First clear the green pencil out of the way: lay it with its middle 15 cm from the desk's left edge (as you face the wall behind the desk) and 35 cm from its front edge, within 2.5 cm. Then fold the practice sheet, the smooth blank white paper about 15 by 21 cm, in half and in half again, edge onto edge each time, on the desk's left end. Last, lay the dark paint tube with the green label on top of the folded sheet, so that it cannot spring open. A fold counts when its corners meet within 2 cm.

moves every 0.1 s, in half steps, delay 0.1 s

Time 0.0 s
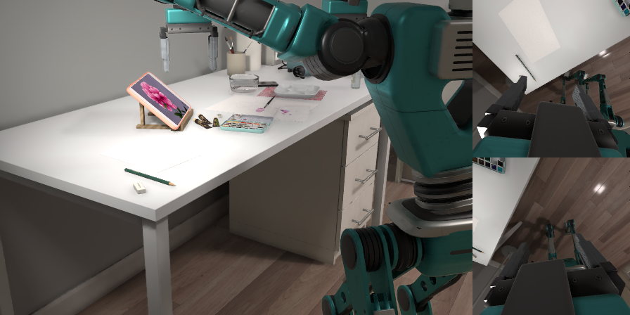C520 R565554562500600500597500522094e638509561 L476557539500600500597500523094e474504465

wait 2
L495502498501498502500
L488506495502494504500
L483510493502490504500e500500491
L475512490501488506500e503496488
L467514487503486510500e502498481
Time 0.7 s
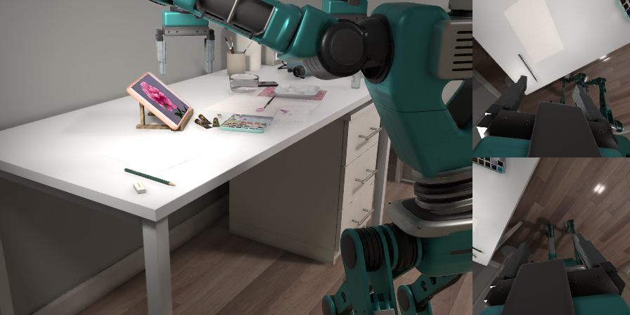C520 R565554562500600500597500522094e638509561 L473559537498600501596502528094e474505464

L463520483504482509500e500502478
L459524480505478511500e499504476
L456528477505478511500e500506473
L454530474505478511500e500508473
L455534471506476513500e500512469
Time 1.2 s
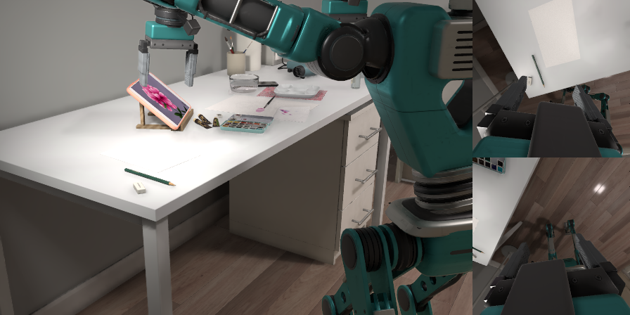C520 R565554562500600500597500522094e638509561 L462565532488599504589509545094e474505457

L458538469508476512500e500514469
L461540470507476510500e500514469
L464544471509478509500e499518471
L469548473508480507500e499520471
L476548474508480507500e499522474
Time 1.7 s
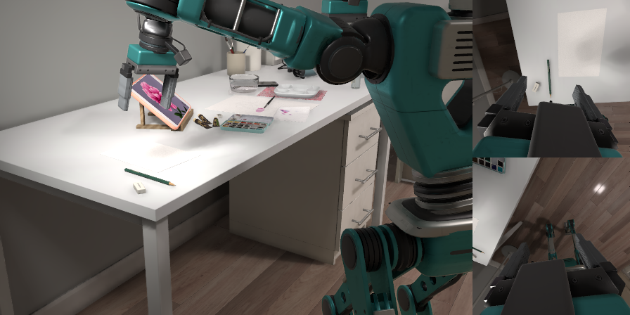C520 R565554562500600500597500522094e638509561 L451576524477597508575513564094e474510449

L481550476509482505500e499524476
L489550481511486504500e500524478
L494550483510488502500e499526480
L500548487509490500500e498524483
L505546491509490500500e498524487
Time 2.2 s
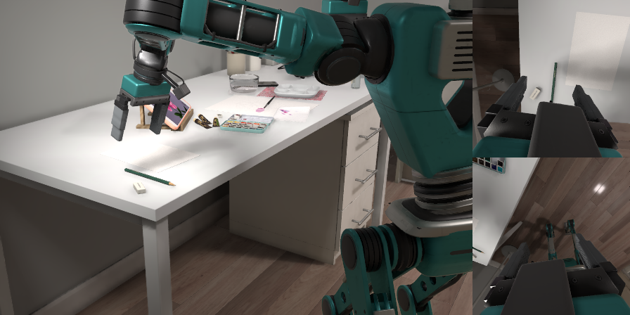C520 R565554562500600500597500522094e638510561 L447590518472595513565509576094e474516442

L509542496507492501500e498524487
L512536497506494499500e498522492
L511530499508496498500e500516491
L512526501506498499500e499512498
L512522501504498500500e499512498
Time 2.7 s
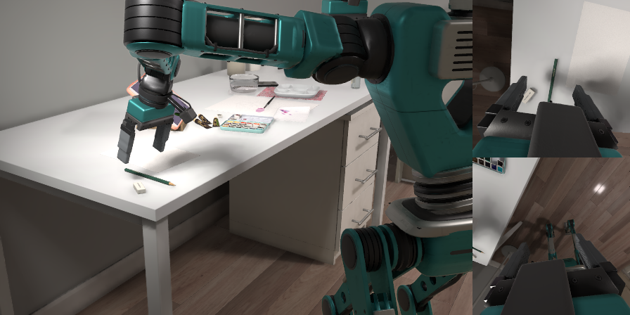C520 R565554562500600500597500522094e638510561 L450600518472594518560503580094e473522439

L509516500504498498500e499512498
L505510502
L503506501502500499500
hold
hold
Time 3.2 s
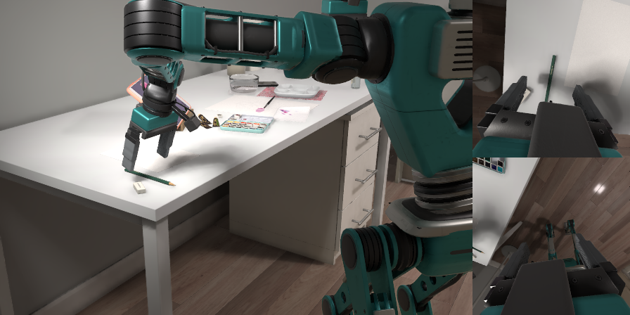C520 R565554562500600500597500522094e638509561 L452604518473594520559500581094e473524439

L500500500500500500460
L500504500500500500460
L500508500500500500460
L499510498500500500460
L499512498500500500460
L500512500500500500464
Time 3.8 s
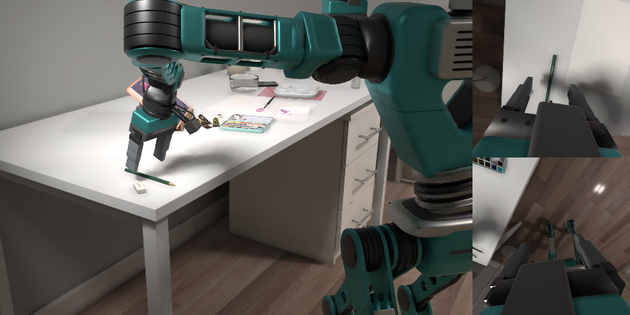C520 R565554562500600500597500522094e638509561 L452605518472594520559500581068e473524439

L500512500
L499510498
L499510498
L500512500
L500512500
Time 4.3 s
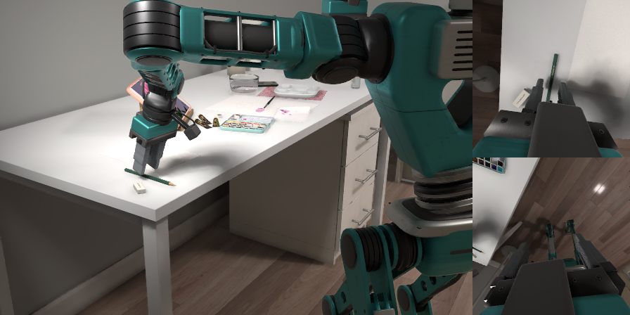C520 R565554562500600500597500522094e638509561 L452608517472594520559500581032e472525440

L500510500
L500510500
L500512500
L500512500
L500510500
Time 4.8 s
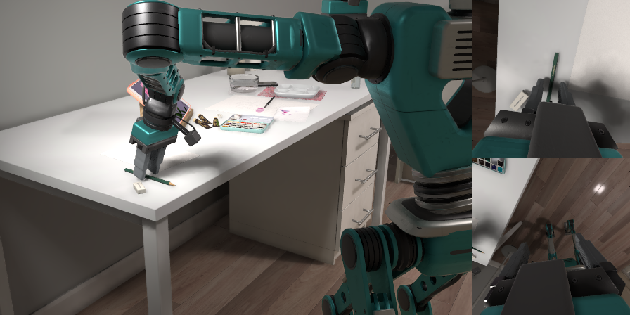C520 R565554562500600500597500522094e638509561 L452612517472594520559500581032e472526441

L500512500
L500500500
hold
hold
hold
